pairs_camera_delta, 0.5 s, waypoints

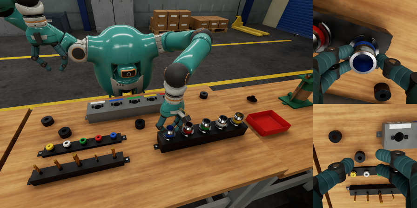R -395 -146 596, -3 78 63, 96 -14 22, 29, tips 0 -24 145, 12 22 146, -12 22 146. L 51 97 593, -3 77 64, -87 30 -40, 28, tips 0 22 146, 12 -23 147, -12 -23 146. Base. Camera 549, 3 -78 -63

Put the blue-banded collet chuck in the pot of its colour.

R: position x=+0 y=+0 z=+0 grip=+1 index index_x=+0 index_y=+1 index_z=+0 middle middle_x=+0 middle_y=+1 middle_z=+0 | L: position x=+0 y=-17 z=-13 grip=-18 thumb thumb_x=+0 thumb_y=-28 thumb_z=-14 index index_x=+0 index_y=+24 index_z=-10 middle middle_x=+0 middle_y=+24 middle_z=-9 | base forward=+0 left=+0 turn_left=+0.0
